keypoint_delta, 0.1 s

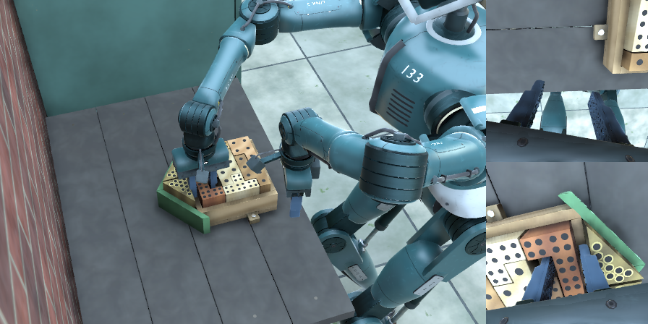R -83 1077 932, 1 100 1, -95 1 -32, 31. L 107 1029 863, 0 100 1, -6 -1 100, 56. Base. Camera 1147, 0 73 68, 100 0 0

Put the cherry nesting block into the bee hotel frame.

R500481500 L500490500498499540502501460
